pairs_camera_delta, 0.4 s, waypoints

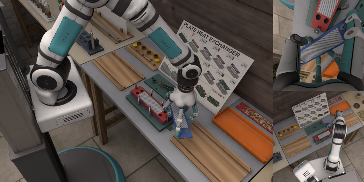R 180 94 997, -2 71 71, 100 -6 8, 60, tips 0 -38 147, 101 -33 139, 23 31 146, -23 31 146, -106 -35 135. Base. Camera 886, 2 -70 -71

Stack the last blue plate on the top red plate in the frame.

position x=-94 y=-75 z=+72 rotation rx=+0.8 ry=-19.6 rz=-19.7 grip=-15 thumb thumb_x=+0 thumb_y=+5 thumb_z=-1 index index_x=-1 index_y=+0 index_z=+0 middle middle_x=-1 middle_y=-4 middle_z=-1 ring ring_x=+0 ring_y=-3 ring_z=-1 little little_x=+0 little_y=+0 little_z=+0
